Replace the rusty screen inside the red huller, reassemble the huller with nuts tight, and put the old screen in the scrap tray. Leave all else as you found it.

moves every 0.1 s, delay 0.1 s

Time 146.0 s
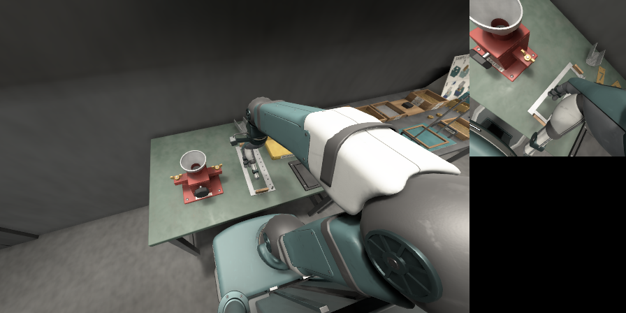C553 R513623332515582444479558579096t515488623i521606624m504606625e536532259

hold
B499500498
B497500492
B495500484
B492500475
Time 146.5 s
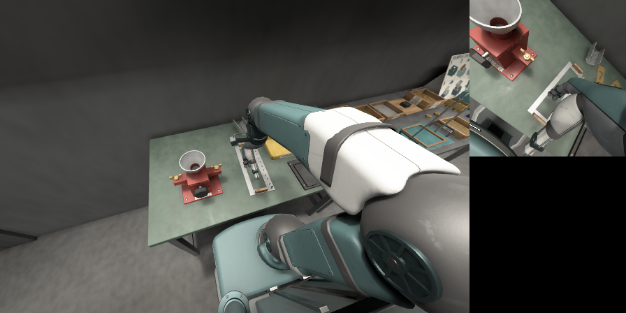C553 R513623332515582444479558579096t515488623i521606624m504606625e536532259

B489500466
B486501458
R501500500 B484501451
B482501446
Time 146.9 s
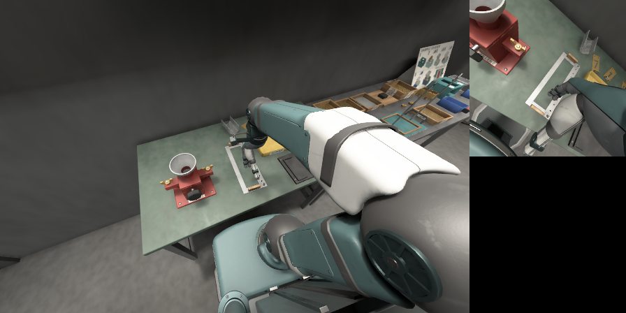C553 R513623332515582444479558579096t515488623i521606624m504606625e536532259

B479501440
B477501434
B476502428
B475502424
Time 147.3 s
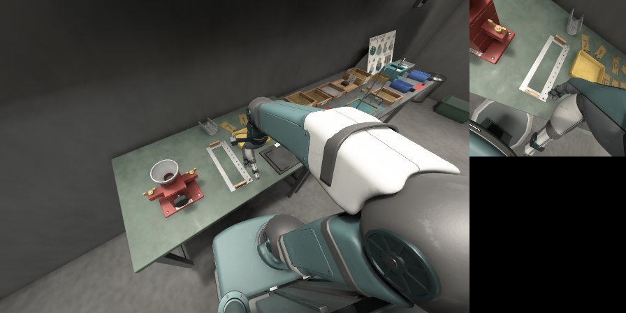C553 R513623332515582444479558579096t515488623i521606624m504606625e536532259

B474502421
B472502419
B471502416
B471502414
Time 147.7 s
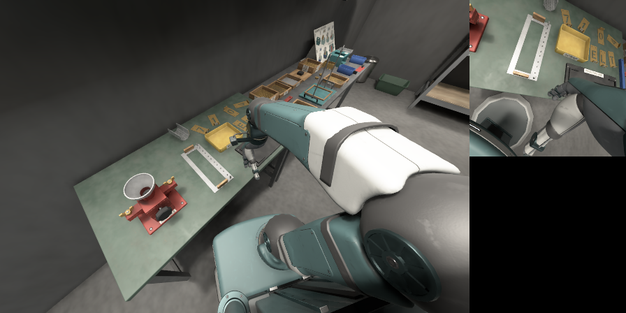C553 R513623332515582444479558579096t515488623i521606624m504606625e535532260

B471503413
B471503414
B472503418
B473502420
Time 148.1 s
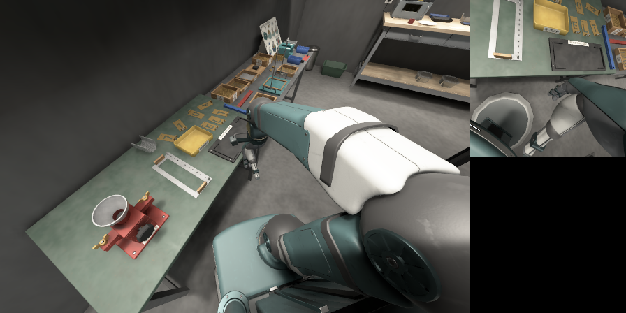C553 R513623332515582444479558579096t515488623i521606624m504606625e535532260

B474502422
B474502425
B476502428
B478502434
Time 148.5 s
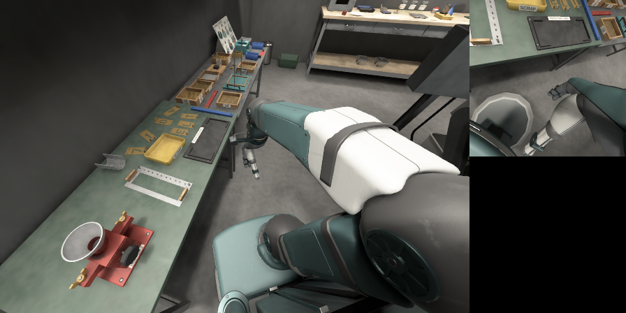C553 R513623332515582444479558579096t515488623i521606624m504606625e535532260

B480502440
B482502447
B484501454
B486501460
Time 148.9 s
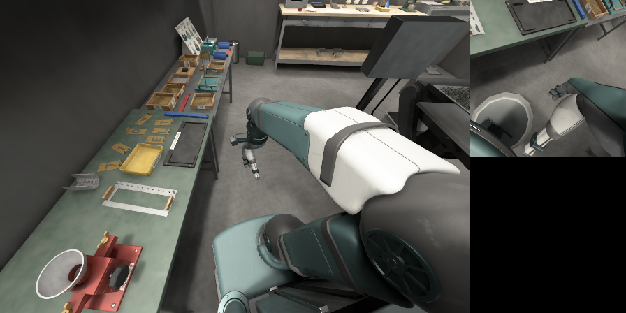C553 R513623332515582444479557579096t515488623i521606624m504606625e536532260

B489501467
B492501474
B495501483
R499500500 B497501491
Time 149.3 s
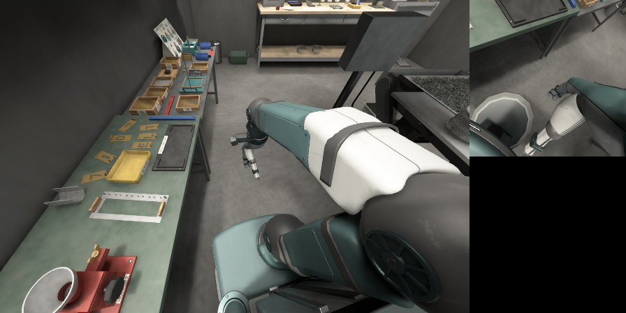C553 R513623332515582444479558579096t515488623i521606624m504606625e536532259

B494501501
B484501512
B469500525
B455499539
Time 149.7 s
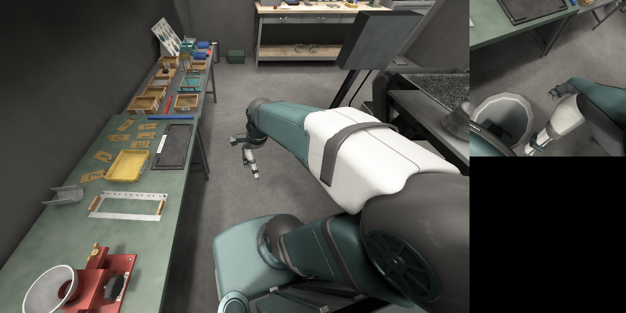C553 R513623332515582444479558579096t515488623i521606624m504606625e536532259

B445498547
R500499499 B440498550
B440497550
R500500500 B445497547
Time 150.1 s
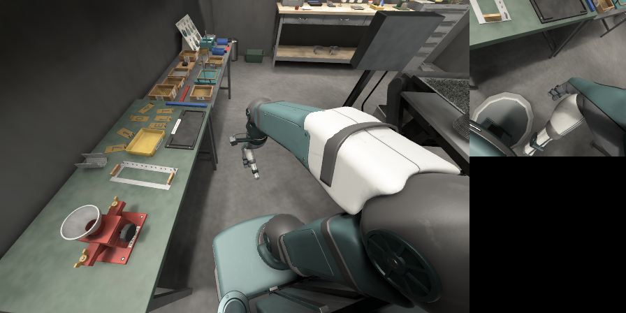C553 R513623332515582444479558579096t515488623i521606624m504606625e535532262

B454498540
B466498528
B481499518
B496499510
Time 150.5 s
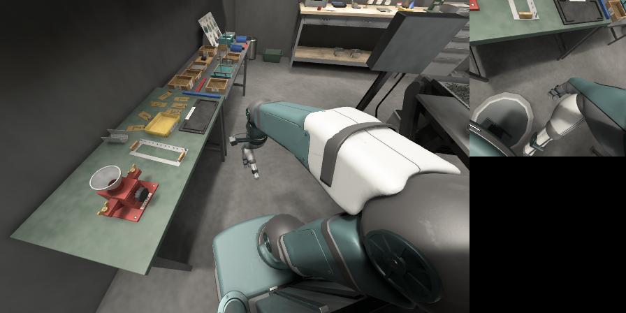C553 R513623332515582445479557579096t515488623i521606624m504606625e535532260

B507499514
B516499528
B523500545
B529500558
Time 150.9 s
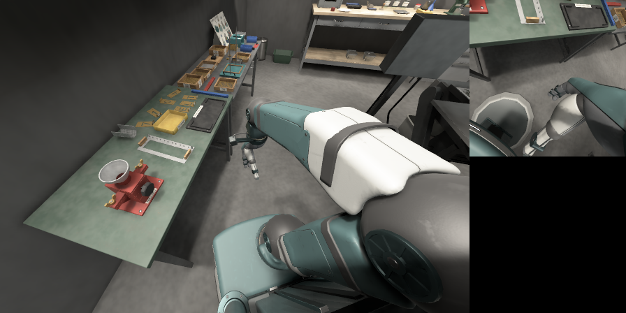C553 R513623332515582445479557579096t515488623i521606624m504606625e536532258

B533501567
B535501572
B536502574
B534501570
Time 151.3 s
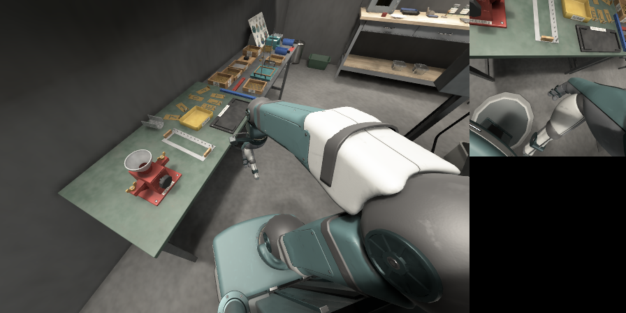C553 R513623332515582444479558579096t515488623i521606624m504606625e536532257

B530501563
B525501552
B518500539
B510500521
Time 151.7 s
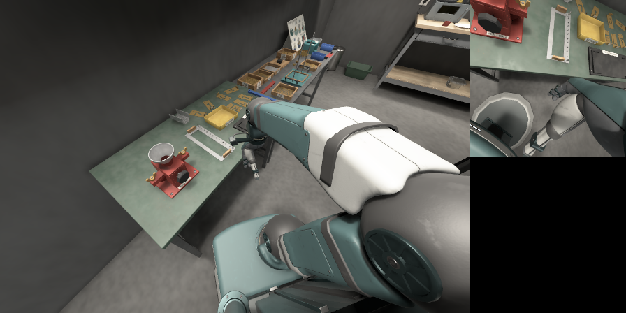C553 R513623332515582444479558579096t515488623i521606624m504606625e536532259

hold
R501499499
R501500500
hold
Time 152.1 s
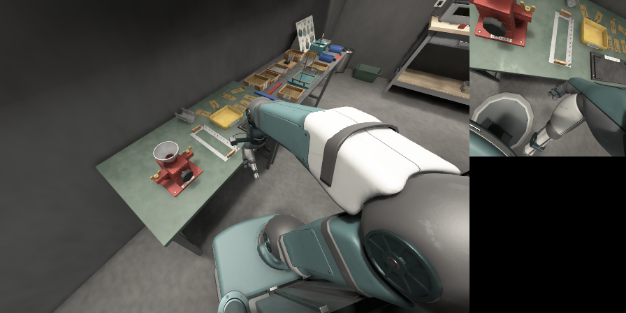C553 R513623332515582444479558579096t515488623i521606624m504606625e536532259

hold
hold
R492500510503501501500t500505501i500495501m500494500
R482499521507501502500t500512501i500488501m500488500
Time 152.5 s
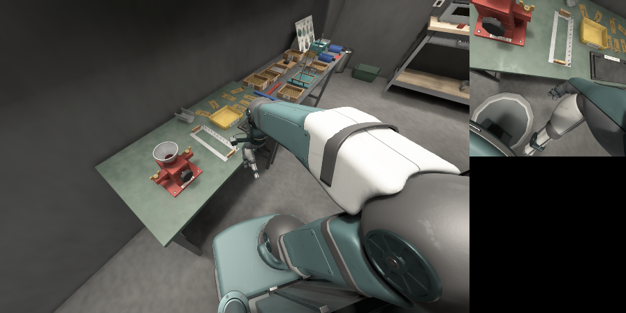C553 R513623332514582445479557579096t515488623i521605624m504606625e536532259

R472499530510501504500t500513501i500486501m500488500
R466499534512502505500t500512500i500489500m500488500
R460499536513503507500t500512500i500489500m500488500
R457499534513502508500t500512500i500489500m500488500
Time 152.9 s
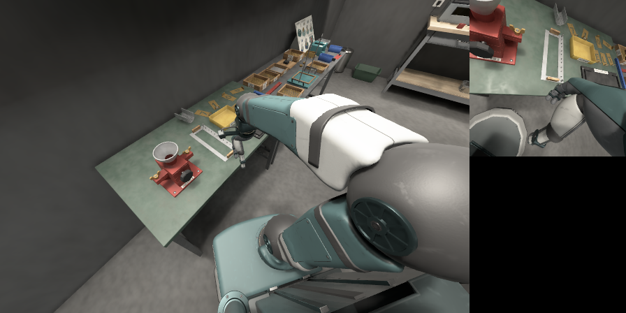C553 R500623346508590457478544587072t515504624i521589626m504591625e535531265

R454500531512502509500t500506500i500497500m500498500
R453500529511502509500t501523497i500487499m500493499
R451500526511502510500t500504500i500496500m500498500
R450499523511501511500t501522496i500483497m500489498
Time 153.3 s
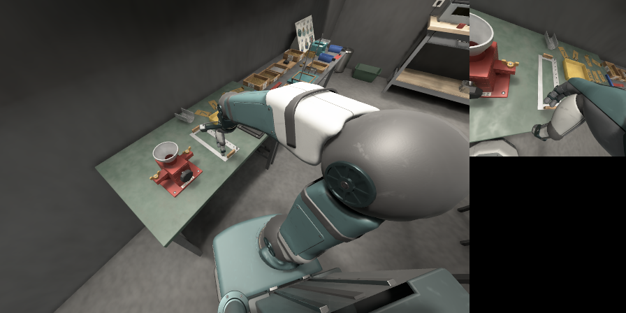C553 R481623359496596472476527593043t516521624i521577625m504581625e532531275

R448499520510501512500t499492501i500504500m500499500
R447500519509501512500
R448501516508501512500i500509501m500503501
R450500513507500512500t500494500
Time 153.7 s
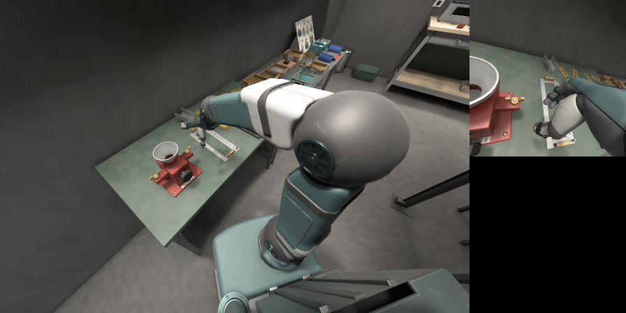C553 R460623369481597484474510596046t515518624i521578625m504579625e526531283

R459500508506500510500
R470500505504500508500
R484500502
hold
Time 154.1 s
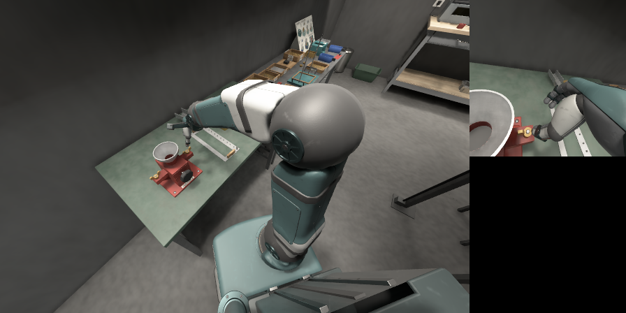C553 R444623372469595491474501596050t515514624i521579625m504579625e521532289

hold
hold
hold
R494504503
R488508505500499500500
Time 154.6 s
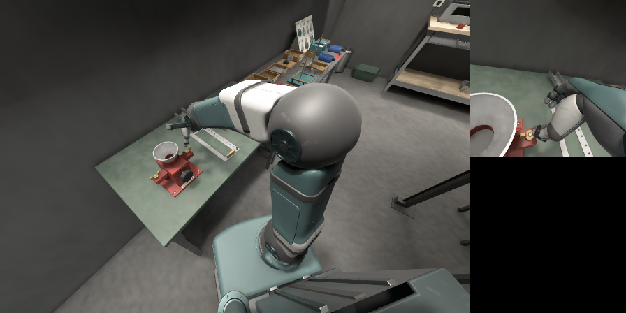C553 R444623373468594491474500596050t515514624i521579625m504579625e520533289

R484515506500498500500
R485520505
R491520502
R497518498500499500500
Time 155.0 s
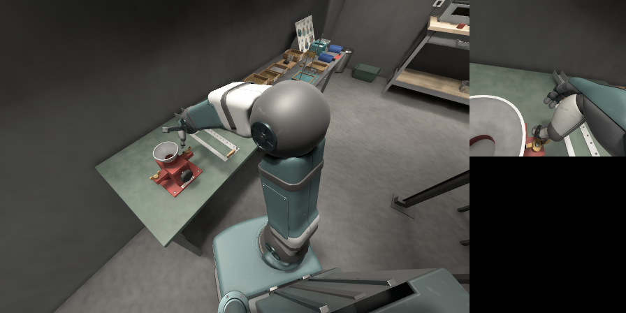C553 R438628375469594490472500596050t515514624i521579625m504579625e515535295

R501511490
R504505485500499500500
R509501485
R514501487
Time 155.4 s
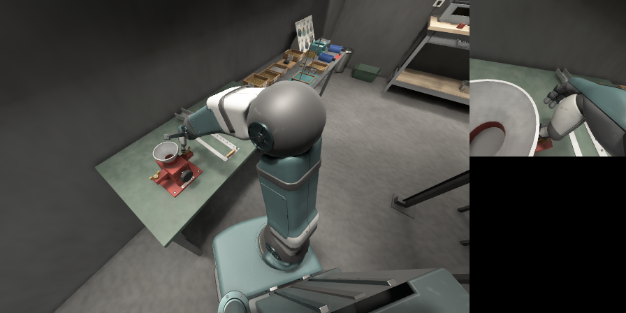C553 R438633371469594490470500595047t516518624i521579625m504579625e514535295

R520501494500502500500t499496500
R524500503500504500500t498496500
R522500515500506500500t497496500
R514499525500506500500
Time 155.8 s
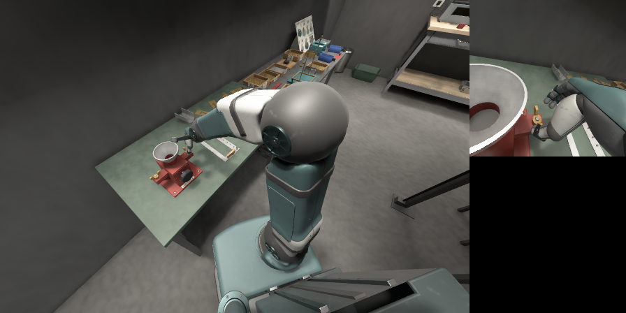C553 R446634370468594491474500597051t517513624i521579625m504579625e518533292

R499500528t497500500
R484500524500500500500t497503500
R474500512501497500500t499505500
R470500499501495500500
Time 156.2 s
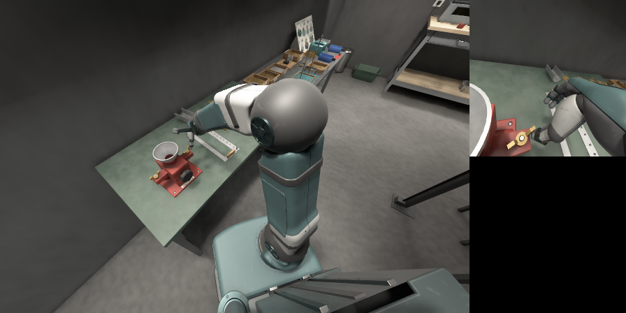C553 R445633379468594492478501598055t513509624i521579625m504579625e515535297

R475499484500494500500t502505500
R484499474500494500500t504504501
R500499471
R514500474t504499501
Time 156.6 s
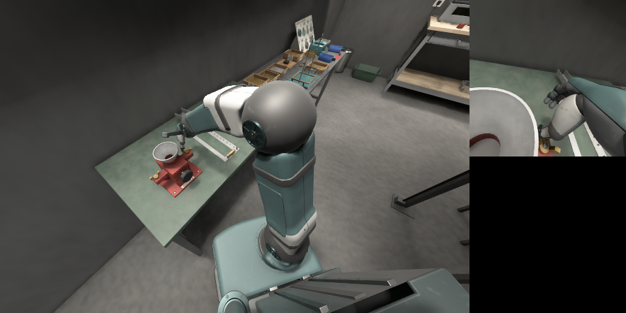C553 R436633373469595490469500595046t513518624i521579625m504579625e512536297

R525500485500502500500t503496500
R530500499500505500500t501495500
R527500514500507500500t499495500
R519500524500507500500t497496500
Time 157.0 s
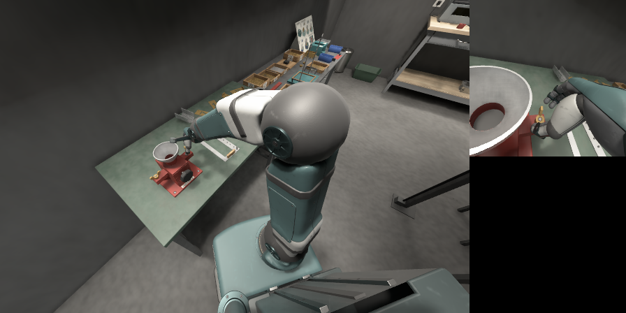C553 R446633369468594491474500596049t519515625i521579625m504579625e518533291

R504501529
R489500528t496501499
R477500518500498500500t497503499
R471499505500496500500t499505499
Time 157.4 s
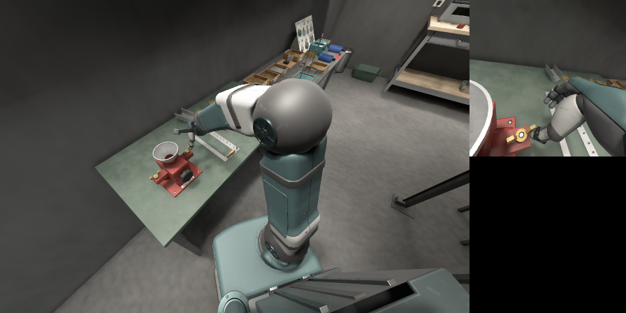C553 R446633378468594493478500598055t515509625i521579625m504579625e516535296

R473499489500494500500t501505500
R480500478500494500500
R494500471500495500500t503502500
R508500472t504500500
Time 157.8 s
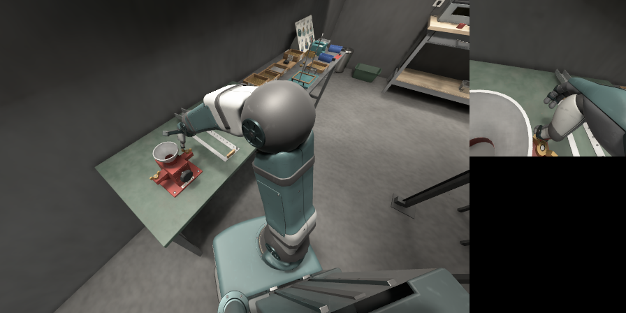C553 R436633374469595490470501595047t512517624i521579625m504579625e512536298

R521500480500501501500t503497501
R529500492500504501500
R529500508500506500500t499496501
R523500521500507500500t498497500
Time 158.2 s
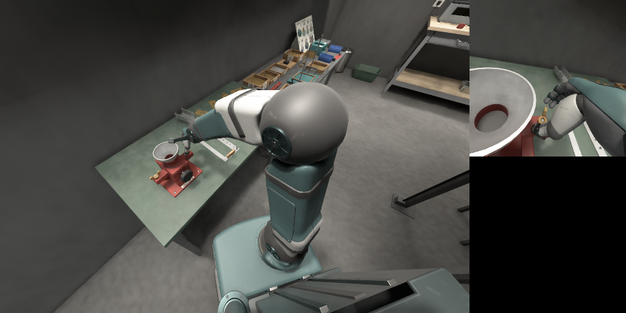C553 R445633368468594491473500596049t518515625i521579625m504579625e518533291

R509500529500505500500t498498500
R496500529
R482500522500499499500t498502500
R472500511500497500500t499504499
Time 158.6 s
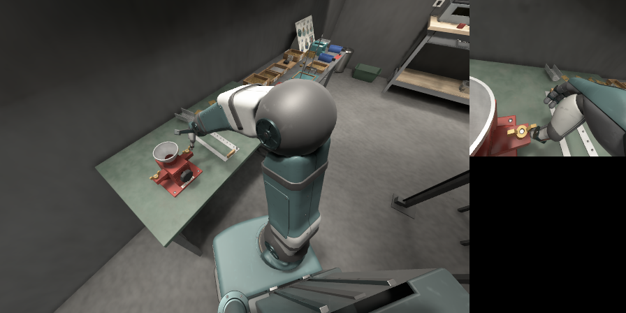C553 R446633379468594493478500598054t515510625i521579625m504579625e517534295

R471500495500495500500t500505499
R476499482500494500500t502505500
R488499473501495500500
R502500470500496501500t503500500
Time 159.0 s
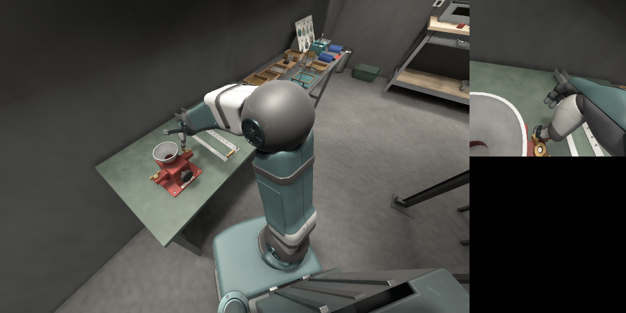C553 R436633375469595490471501596048t513517624i521579625m504579625e512536298

R517500477500500500500t503498500
R527500487500503500500t502496500
R528499503500505500500t500498500
R524500514500506500500
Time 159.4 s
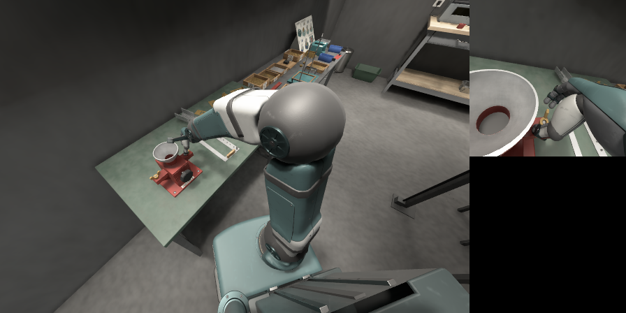C553 R443633368468594491471500596049t516516624i521579625m504579625e517534292

R513500519500505500500
R505500518500503500500
R499500511
R497500502
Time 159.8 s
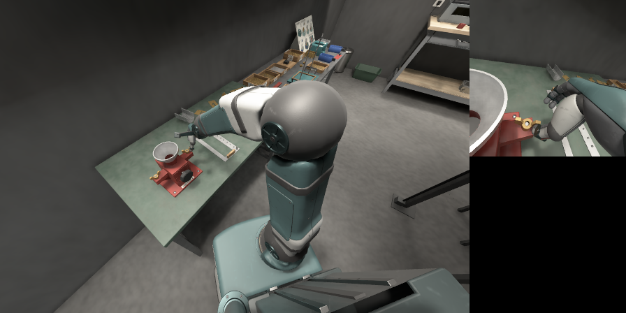C553 R448633374468594493477500597050t516515624i521579625m504579625e518534293

R498499494500499500500
R500499490500498500500
R501500493
hold
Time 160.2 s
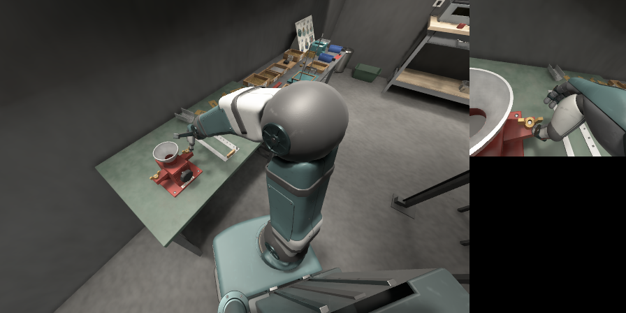C553 R447632372468594492476500597049t516515624i521579625m504579625e518533292

hold
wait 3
R500500499
R499500499
hold
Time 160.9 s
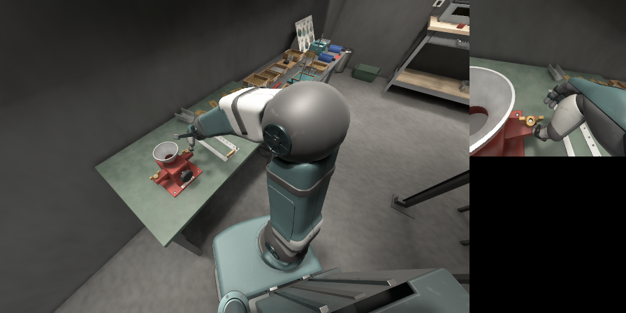C553 R447633372468594492476500597049t516515624i521579625m504579625e519533292

hold
hold
R499500498501496498500t500505500i500495500m500495500
R497500496502493495500
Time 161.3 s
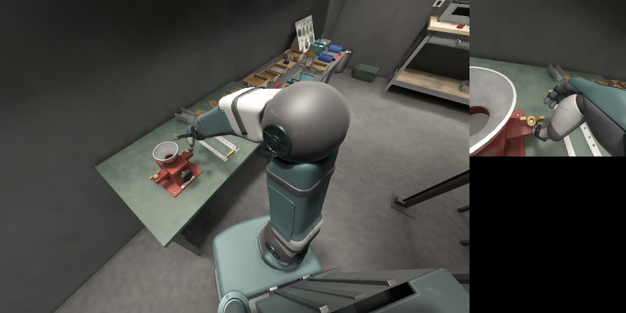C553 R447633372468594492475500597049t516515624i521579625m504579625e518533292

R496501495503490493500i500495500m500495500
R496502495504488492500t499504500i500495500m500495500
R496502494504487492500i500495500m500495500
R495501493504487492500t500503500i500495500m500495500
